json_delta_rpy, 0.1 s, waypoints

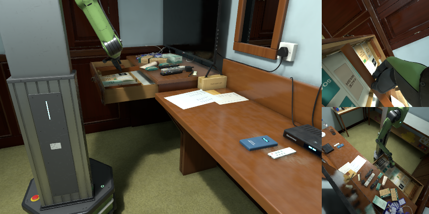R 471 -378 822, 22 -43 -88, 97 19 15, 0, tips 15 40 124, 24 54 125, 6 53 125, -10 43 56. Base. Camera -1197 -252 1226, 89 -23 -39, -25 -97 0

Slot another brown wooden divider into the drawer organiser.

{"arm": {"position": {"x": 0.8, "y": 4.0, "z": -52.9}, "rotation": {"roll": 0.4, "pitch": -0.7, "yaw": 1.1}, "thumb": {"thumb_x": 2.3, "thumb_y": 16.2, "thumb_z": -6.9}, "index": {"index_x": -1.7, "index_y": -7.8, "index_z": -3.0}, "middle": {"middle_x": -0.6, "middle_y": -7.4, "middle_z": -4.1}, "ring": {"ring_x": 0.0, "ring_y": -0.4, "ring_z": 0.3}}, "base": {"forward": -0.2, "left": 0.0, "turn_left": 0.0}}
